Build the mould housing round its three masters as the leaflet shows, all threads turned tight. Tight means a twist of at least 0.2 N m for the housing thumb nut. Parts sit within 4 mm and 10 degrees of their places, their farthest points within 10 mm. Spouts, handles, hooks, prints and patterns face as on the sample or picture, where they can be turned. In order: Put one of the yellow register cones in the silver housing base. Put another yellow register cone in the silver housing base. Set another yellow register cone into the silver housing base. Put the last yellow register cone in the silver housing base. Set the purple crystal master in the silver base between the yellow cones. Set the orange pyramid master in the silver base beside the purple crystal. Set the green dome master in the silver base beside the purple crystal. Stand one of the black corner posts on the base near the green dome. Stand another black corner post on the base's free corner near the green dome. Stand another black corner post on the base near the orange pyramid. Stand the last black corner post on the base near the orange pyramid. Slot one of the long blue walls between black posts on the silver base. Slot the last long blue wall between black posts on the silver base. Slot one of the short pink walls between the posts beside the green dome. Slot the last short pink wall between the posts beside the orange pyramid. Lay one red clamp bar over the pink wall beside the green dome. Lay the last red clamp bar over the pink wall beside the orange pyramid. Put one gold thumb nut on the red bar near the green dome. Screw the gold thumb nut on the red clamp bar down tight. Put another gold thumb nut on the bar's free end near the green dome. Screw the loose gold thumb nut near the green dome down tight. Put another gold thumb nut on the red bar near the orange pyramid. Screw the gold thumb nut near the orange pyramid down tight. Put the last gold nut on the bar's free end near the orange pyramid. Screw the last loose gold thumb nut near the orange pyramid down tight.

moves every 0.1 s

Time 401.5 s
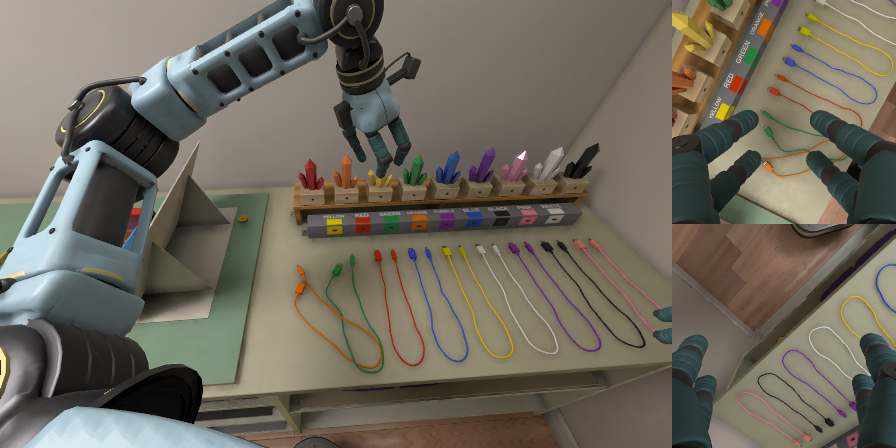C545 R619583277500600500424500565112t519434631i519566631m481566631r481434631e617524200 L520561350529594518552501414038t519527631i519473631m481473631r481527631e435539326 E527545

hold
hold
hold
hold
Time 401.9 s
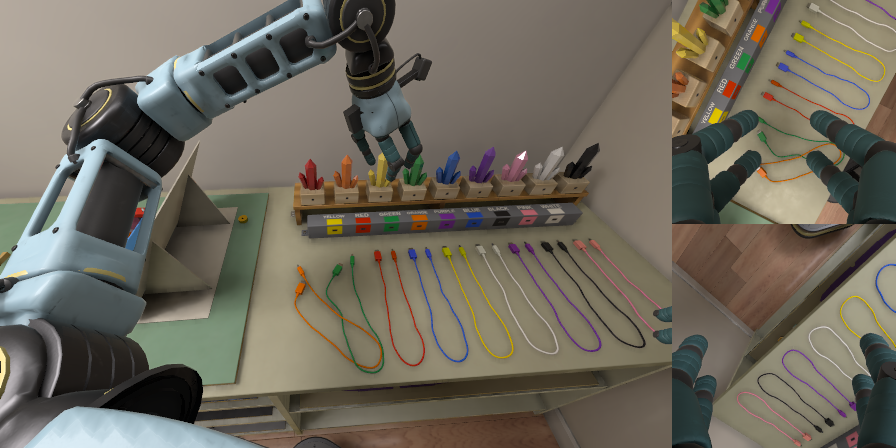C545 R619583277500600500424500565112t519434631i519566631m481566631r481434631e617524200 L522561348530593518552500414038t519527631i519473631m481473631r481527631e436539326 E527545

hold
L499500500
L498500500
hold
hold
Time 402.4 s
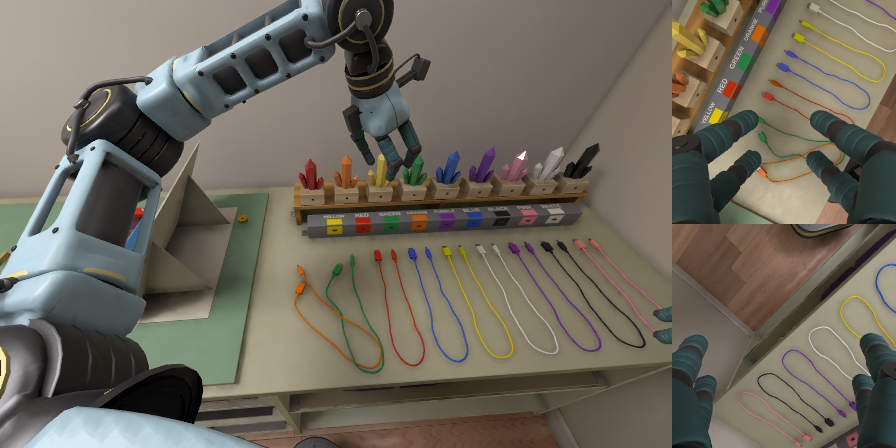C545 R619583277500600500424500565112t519434631i519566631m481566631r481434631e617524200 L522561348531593518552500414038t519527631i519473631m481473631r481527631e436539326 E527545

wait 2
L500501498499500499500
L502503494495498496500
L506506487488496492500
L509508478480492487500e492509500
